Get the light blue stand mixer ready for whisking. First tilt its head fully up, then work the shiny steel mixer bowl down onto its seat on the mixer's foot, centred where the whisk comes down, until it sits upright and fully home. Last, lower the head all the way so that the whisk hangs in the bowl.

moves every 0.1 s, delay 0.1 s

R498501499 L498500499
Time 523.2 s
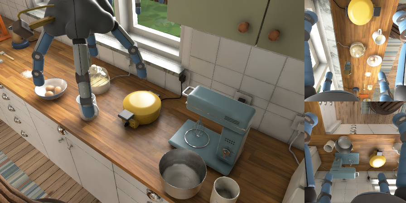C540 R468575360500600500487500599196t500390679i609500679m500609679r391500679e434519263 L483589523500600500513500401195t500610679i610500679m500390679r390500679e380523545

R498502499 L498502499
R499507499e502507502 L499507499e505508498
R499514499e502515502 L499513499e505515498
R499520499e502520502 L499519499e505520498
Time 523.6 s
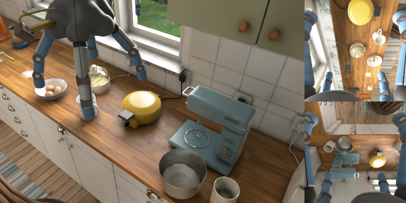C540 R468577360500600500487500599196t500390679i609500679m500609679r391500679e434520263 L483592523500600500513500401195t500610679i610500679m500390679r390500679e380524545

R499524499e502522501 L499524499e505522499
R498524499e502522501 L498524499e505522499
R498521499e502521502 L498520499e504521498
R498521498e502522502 L498520499e505522498
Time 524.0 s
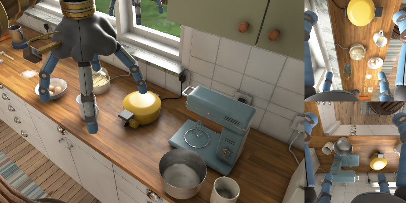C540 R468588361500600500487500599196t500390679i609500679m500609679r391500679e434532263 L483603523500600500513500401195t500610679i610500679m500390679r390500679e380535545

R498521498e502522502 L498521499e505522498
R499521499e502521502 L499521498e505521498
R499520499e502520502 L499520498e505521498
R499520499e502520502 L499519499e505521498
